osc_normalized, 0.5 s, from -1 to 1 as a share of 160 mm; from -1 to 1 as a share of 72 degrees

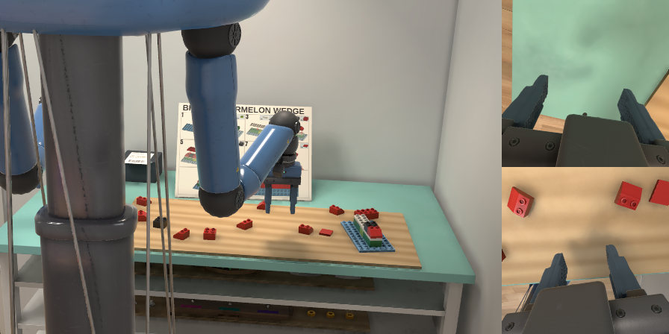R 392 -402 99, 0 0 -100, -2 -100 0, 53. L 508 194 112, 0 0 -100, 0 -100 0, 94. Base. Camera -1308 -228 767, 95 -5 -31, -4 -100 4

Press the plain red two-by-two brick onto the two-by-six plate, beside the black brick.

[0.019, 0.802, -0.086, -0.002, 0.001, -0.049, -0.14, 0.000, 0.000, 0.000, 0.000, 0.000, 0.000, -1.00, 0.000, 0.000, 0.000]
